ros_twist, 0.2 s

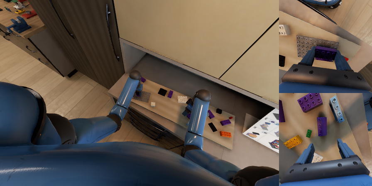R 476 -263 829, 0 0 -100, -80 59 0, 77. L 533 147 821, 0 0 -100, 4 100 0, 62. Base. Camera 96 16 1596, 50 12 -86, 23 -97 0

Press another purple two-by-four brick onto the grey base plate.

right_twist: {linear: {x: 0.000, y: 0.000, z: 0.000}, angular: {x: 0.00, y: 0.00, z: 0.00}}
right_gripper: {position: 0.077}
left_twist: {linear: {x: -0.004, y: 0.000, z: -0.032}, angular: {x: 0.00, y: 0.00, z: 0.00}}
left_gripper: {position: 0.051}
cmd_vel: {linear: {x: 0.000, y: 0.000}, angular: {z: 0.00}}
